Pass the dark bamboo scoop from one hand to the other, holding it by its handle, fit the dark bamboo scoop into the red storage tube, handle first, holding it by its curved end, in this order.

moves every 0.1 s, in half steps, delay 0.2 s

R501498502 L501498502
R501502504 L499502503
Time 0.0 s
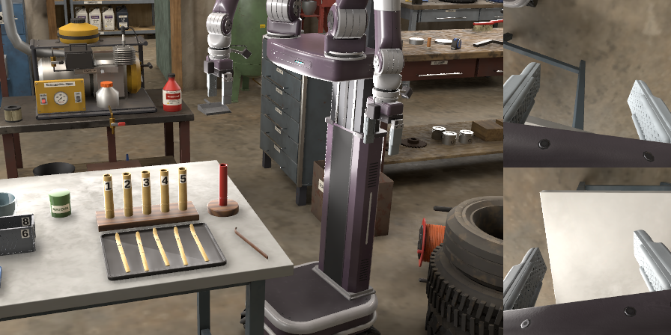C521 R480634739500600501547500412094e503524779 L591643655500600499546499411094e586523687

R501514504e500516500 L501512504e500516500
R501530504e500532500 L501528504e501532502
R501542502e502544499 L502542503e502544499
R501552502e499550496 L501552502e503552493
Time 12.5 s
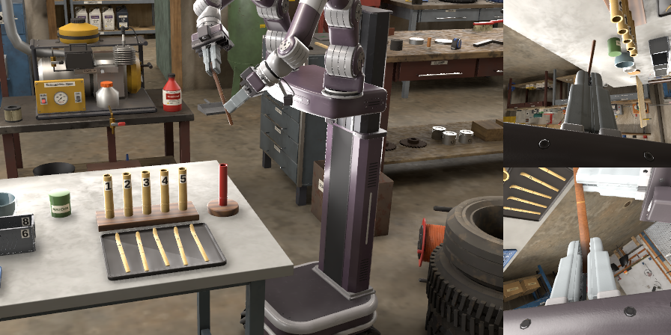C521 R478598673511565425589460479009e504549777 L488620667428569510471484406002e556537708

R501498504
hold
L511494502498502501535
L525486498496502498500
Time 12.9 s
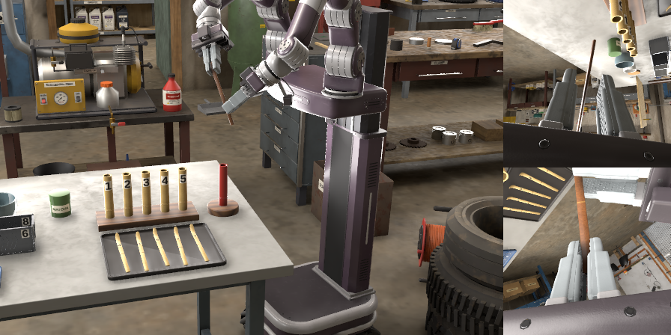C521 R478598673512565425589460479009e504549777 L487620667428569511471484406025e556537707

R504502502501500504500 L538490491492504491539
R506510498504498509500 L546504483486508483500
R512522492510496515500 L550528478483512478500
R518538483517494522500 L549548472480512477500
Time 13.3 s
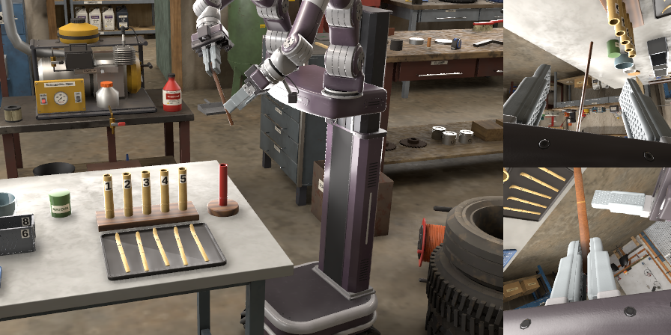C521 R478598673511566425590461479009e505549777 L492619666430571510469482407090e558535709

R521548478519494528500 L545562470479512476500
R525556476520494530500 L541572467479512476500
R523554480518494526500 L536570471480512477500
R517548486516494523500 L530562477481510479500
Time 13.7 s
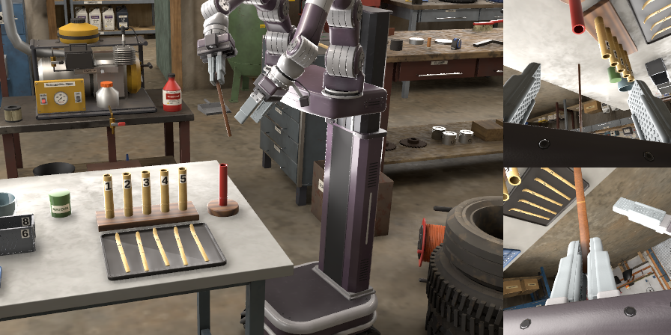C521 R482606670504574433595477479009e507553771 L502628660442582505458475413094e558537706

R512538492511496519500 L520546484486508483500
R508526497507498514500 L513532491489506488500
R506516501506498508500 L509518496493502493500
hold
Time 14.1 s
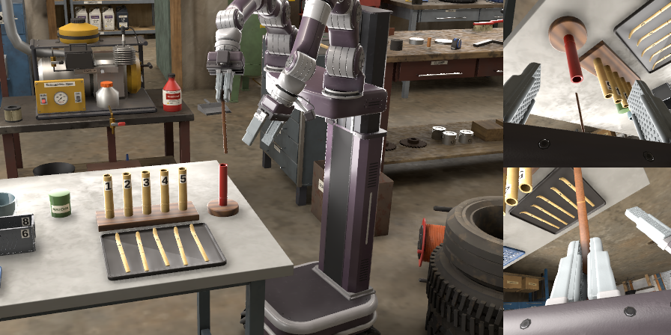C521 R485616665493581442598496482009e511559765 L508641654455589499448472420094e556542701

hold
R501498502
hold
R502498503
